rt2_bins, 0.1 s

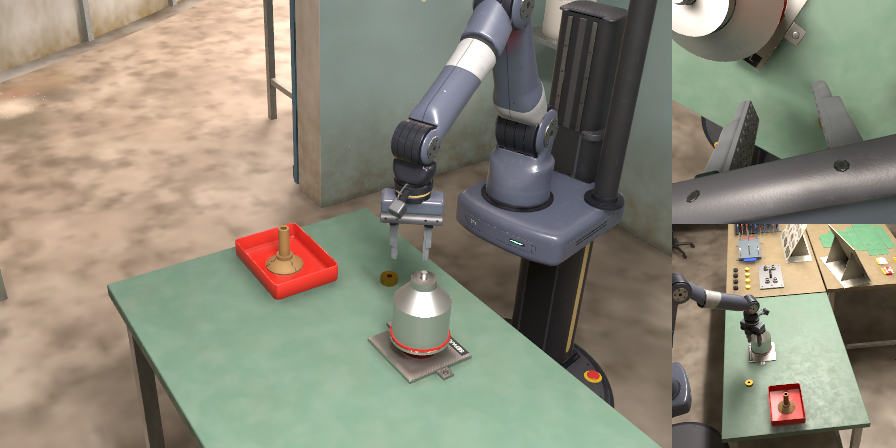R 520 73 159, 0 1 -100, 63 -77 -1, 47. Camera 1508 890 990, -60 -61 -52, -72 70 0

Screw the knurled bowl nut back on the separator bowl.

0 120 116 118 128 127 144 147
